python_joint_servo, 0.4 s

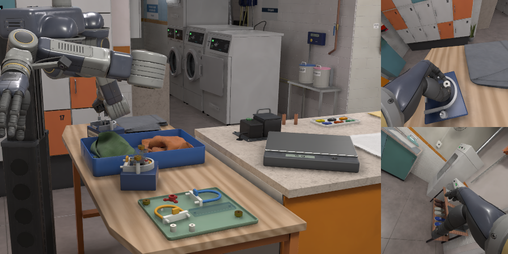R joints 36 90 75 123 -43 -85 -75, 83 -627 425, 0 -34 -94, 14 -93 34, 96, tips 15 -12 123, 21 106 124, 4 106 125, -13 107 122, -28 104 102. L joints 71 33 40 70 -18 -52 34, 32 779 132, 30 30 -91, 70 -71 0, 7, tips 16 -31 124, 16 -60 125, 6 -45 63, -10 -43 56, -22 -42 51. Torso joints 706. Base. Camera 451 -1596 699, 0 97 -26, 100 1 1
right.servo_j([0.635, 1.573, 1.318, 2.146, -0.759, -1.489, -1.314])
right.gripper.move(0.096)
right.move_thumb(0.015, -0.012, 0.123)
right.move_index(0.021, 0.106, 0.124)
right.move_middle(0.004, 0.106, 0.125)
right.move_ring(-0.013, 0.107, 0.122)
right.move_little(-0.028, 0.104, 0.102)
left.servo_j([1.246, 0.573, 0.698, 1.214, -0.306, -0.903, 0.586])
left.gripper.move(0.007)
left.move_thumb(0.016, -0.031, 0.124)
left.move_index(0.016, -0.060, 0.125)
left.move_middle(0.006, -0.045, 0.063)
left.move_ring(-0.010, -0.043, 0.056)
left.move_little(-0.022, -0.042, 0.051)
torso.move(0.706)
base.move(0.000, 0.000, 0.000)

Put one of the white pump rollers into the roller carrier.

left.servo_j([1.248, 0.563, 0.701, 1.204, -0.299, -0.886, 0.584])
left.gripper.move(0.000)
left.move_thumb(0.015, -0.038, 0.122)
left.move_index(0.017, -0.053, 0.123)
left.move_ring(-0.011, -0.043, 0.055)
